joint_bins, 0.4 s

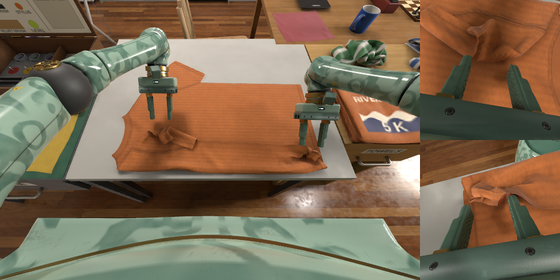R joints 82 42 -101 70 164 -139 83, 393 -320 804, -79 2 -62, 3 100 1, 47. L joints 82 11 -91 38 163 -148 90, 489 165 815, -70 1 -71, 2 100 0, 47. Torso joints 272. Base. Head 0 63. Camera 157 0 1286, 45 0 -89, 0 -100 0

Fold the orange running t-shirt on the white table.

130 126 124 126 129 129 125 116 130 121 127 112 130 122 124 117 128 128 128 128 128 128
